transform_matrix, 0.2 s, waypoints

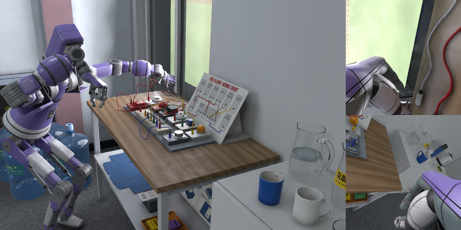R 521 -277 1066, 0 -25 -97, 100 1 0, 6, tips 15 32 125, 16 62 125, 7 43 74, -10 40 66. L 468 799 844, -32 58 -75, -87 -49 0, 7, tips 15 -31 125, 15 -62 125, 6 -44 74, -10 -40 66. Base. Camera 1278 -1474 1552, -30 88 -36, 95 33 1
right matrix: -0.014 1.000 0.000 0.521 0.967 0.013 -0.254 -0.277 -0.254 -0.004 -0.967 1.066; gripper: 0.006; thumb: 0.015 0.032 0.125; index: 0.016 0.062 0.125; middle: 0.007 0.043 0.074; ring: -0.010 0.040 0.066
left matrix: 0.366 -0.872 -0.325 0.468 -0.652 -0.489 0.580 0.799 -0.664 0.000 -0.747 0.844; gripper: 0.007; thumb: 0.015 -0.031 0.125; index: 0.015 -0.062 0.125; middle: 0.006 -0.044 0.074; ring: -0.010 -0.040 0.066
base: 0.000 0.000 0.000

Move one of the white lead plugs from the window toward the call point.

right matrix: -0.014 1.000 -0.001 0.521 0.967 0.013 -0.254 -0.276 -0.254 -0.004 -0.967 1.066; gripper: 0.007; index: 0.015 0.063 0.125; ring: -0.010 0.040 0.065
left matrix: 0.369 -0.868 -0.332 0.468 -0.643 -0.497 0.583 0.799 -0.671 -0.002 -0.741 0.825; index: 0.015 -0.063 0.125; middle: 0.006 -0.044 0.075; ring: -0.009 -0.040 0.065
base: 0.000 0.000 0.001
